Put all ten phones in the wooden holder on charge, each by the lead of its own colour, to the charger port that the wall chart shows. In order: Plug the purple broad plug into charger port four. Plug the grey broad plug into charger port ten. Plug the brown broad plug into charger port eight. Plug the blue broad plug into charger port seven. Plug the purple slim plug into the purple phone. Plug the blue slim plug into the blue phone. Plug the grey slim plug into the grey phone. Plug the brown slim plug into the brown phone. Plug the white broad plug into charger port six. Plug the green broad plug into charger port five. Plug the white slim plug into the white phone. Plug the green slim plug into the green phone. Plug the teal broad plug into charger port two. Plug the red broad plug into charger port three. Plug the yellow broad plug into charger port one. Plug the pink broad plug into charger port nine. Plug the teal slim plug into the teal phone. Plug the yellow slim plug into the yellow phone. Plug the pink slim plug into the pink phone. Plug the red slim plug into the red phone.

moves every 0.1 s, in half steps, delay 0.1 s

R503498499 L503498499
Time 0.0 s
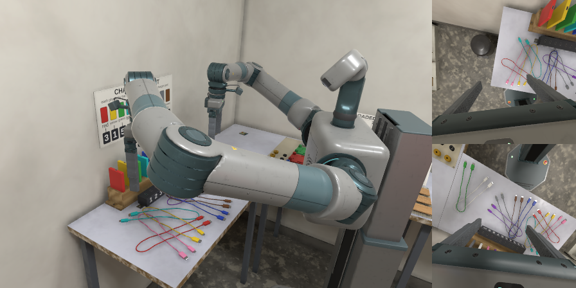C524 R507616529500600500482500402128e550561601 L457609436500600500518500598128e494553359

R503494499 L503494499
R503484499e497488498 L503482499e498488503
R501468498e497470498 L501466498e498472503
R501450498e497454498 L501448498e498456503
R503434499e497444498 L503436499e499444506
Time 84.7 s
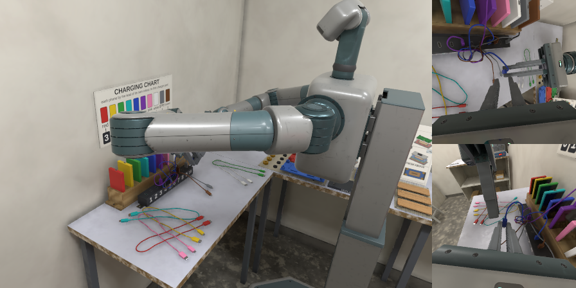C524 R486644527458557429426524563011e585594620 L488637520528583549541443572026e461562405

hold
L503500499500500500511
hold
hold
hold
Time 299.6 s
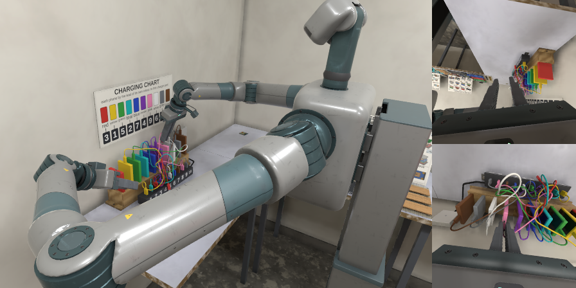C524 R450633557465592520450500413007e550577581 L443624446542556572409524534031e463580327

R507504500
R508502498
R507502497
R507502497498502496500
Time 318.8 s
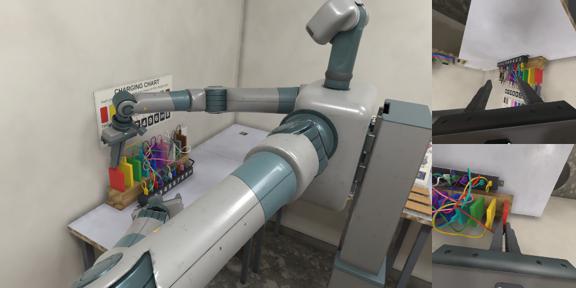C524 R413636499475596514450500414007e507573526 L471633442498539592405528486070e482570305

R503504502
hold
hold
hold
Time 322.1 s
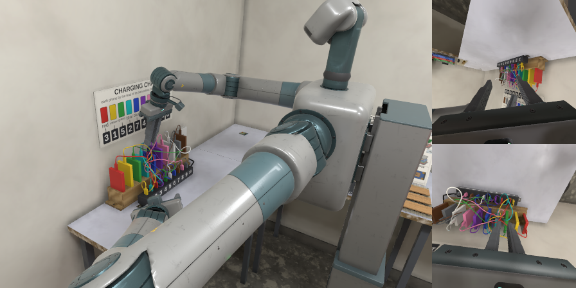C524 R445617512475596515450500414018e523566558 L471633442498539592405528486070e482570305

R623522504508498514500
R633530508508498514500e565538563
R628542521510500515500
R616556537510500515500
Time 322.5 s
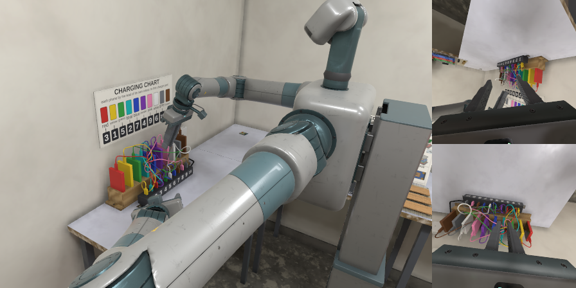C524 R463620513467592519450500413018e532570568 L471633443498539592405528486070e482570305

R600574555510500515500
R587584569508500514500
R573584572508500514500
R561574565507500511500
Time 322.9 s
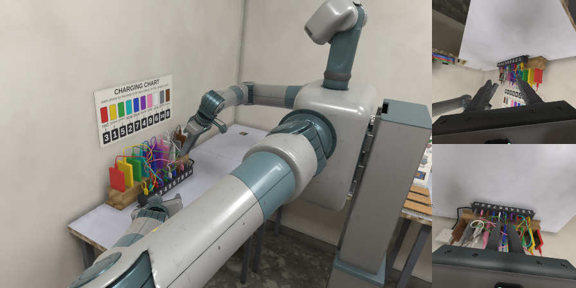C524 R478632521459588524450500413018e545578578 L471633443498539592405528486070e482570305

R544552547505500508500
R529532529504500505500
hold
hold
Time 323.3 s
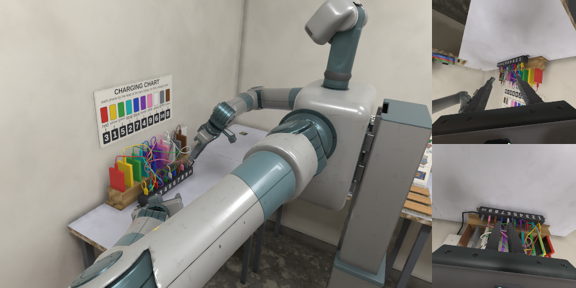C524 R485640529455585526450500413018e557584584 L471633443498539592405528486070e482570305

hold
R503500502
hold
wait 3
R514486504498500499540
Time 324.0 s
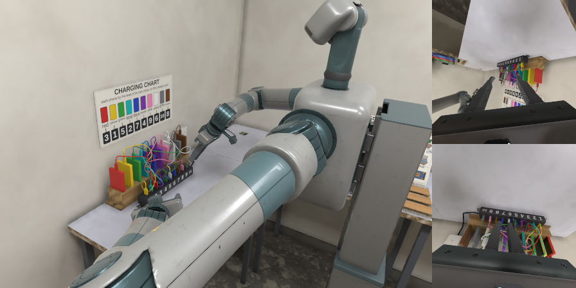C524 R485641529455585527450501413018e558585585 L471633443498539592405528486070e482570305

R529472506497500498540
R554448511496500495535
R573428514493500491500
R586414517493500489500
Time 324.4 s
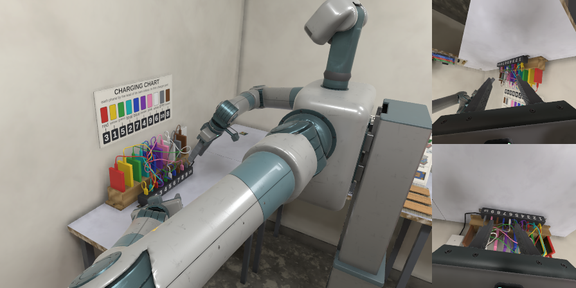C524 R488637530456586525450500413070e560583586 L471633443498539592405528486070e482570305

R587414518493500489500
R573430514495500490500
R554450511
R532472505
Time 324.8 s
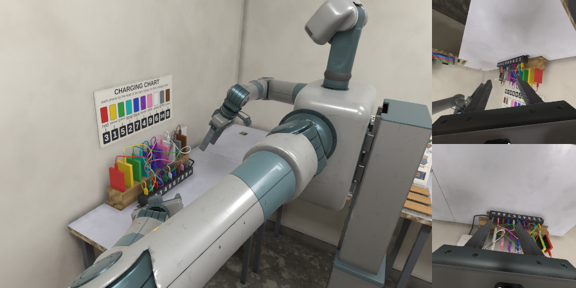C524 R501625533460589522450499413070e568573592 L471633443498539592405528486070e482570305

R517486503
hold
hold
hold
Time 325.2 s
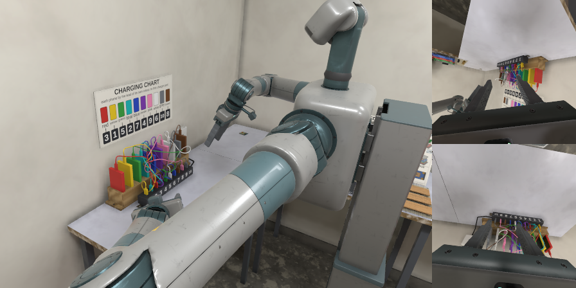C524 R505621533462590522450500413070e570571593 L471633443498539592405528486070e482570305

L504498500
hold
hold
hold
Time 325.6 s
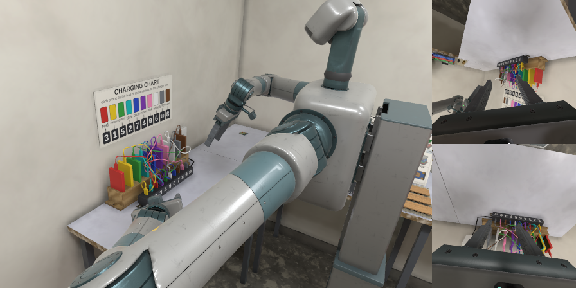C524 R505621533462590522450500413070e570571593 L471633443498539592405528486070e482570305

hold
hold
hold
hold
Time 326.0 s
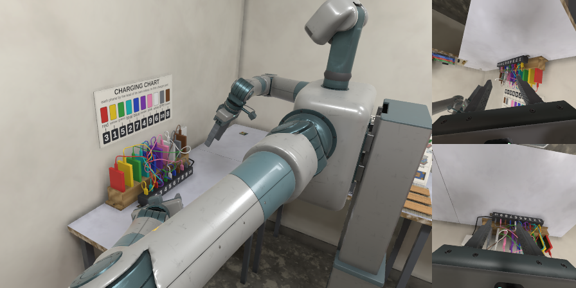C524 R505621533462590522450500413070e570571593 L471633443498539592405528486070e482570305

done
